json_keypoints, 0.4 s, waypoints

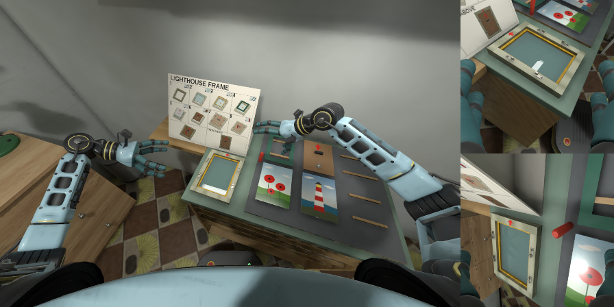R 537 -166 142, 33 50 -80, -20 -79 -58, 112, tips 19 -78 124, 19 78 124, -19 78 124, -19 -78 124. L 443 236 152, 12 -89 -44, -97 -20 16, 112, tips 19 66 131, 19 -66 131, -19 -66 131, -19 66 131. Base. Camera 126 -2 602, 60 -1 -80, -1 -100 0
{"right": {"points": [497.1, -226.1, 237.7, 550.2, -114.0, 179.9, 523.2, -217.8, 103.6], "thumb": [18.6, -78.0, 123.8], "index": [18.6, 77.8, 124.1], "middle": [-18.6, 78.1, 124.0], "ring": [-18.6, -77.9, 123.8]}, "left": {"points": [429.2, 343.0, 204.4, 379.7, 222.4, 162.5, 506.9, 249.4, 141.7], "thumb": [18.6, 66.1, 131.0], "index": [18.6, -66.1, 131.0], "middle": [-18.6, -66.1, 131.0], "ring": [-18.6, 66.1, 131.0]}, "base": [0.0, 0.0, 0.000]}

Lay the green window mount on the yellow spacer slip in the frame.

{"right": {"points": [552.0, -236.7, 188.6, 574.4, -171.7, 70.3, 533.2, -296.7, 67.1], "index": [18.6, 77.9, 124.0], "middle": [-18.6, 78.1, 124.3], "ring": [-18.6, -78.1, 124.2]}, "left": {"points": [430.0, 344.0, 203.8, 380.4, 223.4, 162.0, 507.7, 250.3, 141.1]}, "base": [0.1, 0.0, 0.000]}
